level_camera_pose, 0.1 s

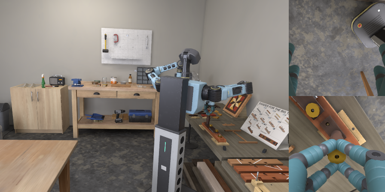R 598 511 1723, 0 100 0, -81 0 58, 0, tips 19 -7 130, 19 5 130, -19 7 131, -19 -5 130. L 350 307 1944, 0 100 0, 15 0 -99, 112, tips 18 66 131, 19 -66 131, -19 -66 131, -19 66 131. Base. Camera 660, 1 21 98, 100 -4 0
R650628681500600500419500558000t500500500i500500500m500500500r500500500 L588577736500600500515500401112t500500500i500500500m500500500r500500500 B500500500

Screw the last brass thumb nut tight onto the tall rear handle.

R649628681500600500407500538000t500495501i500506501m500505500r500494501 L588577736500600500515500401111
